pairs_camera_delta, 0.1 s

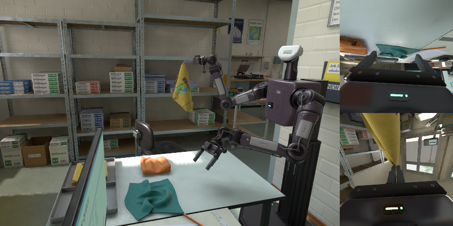R 125 -402 1695, -94 1 34, -33 22 -92, 3. L 171 274 1166, -62 76 -17, 44 16 -88, 110. Base. Camera 662, 2 -97 -24

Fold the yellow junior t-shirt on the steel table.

R: position x=+0 y=+0 z=+1 rotation rx=-0.1 ry=+0.0 rz=+0.0 grip=-1 | L: position x=+0 y=+0 z=+1 | base forward=-5 left=+1 turn_left=+5.4
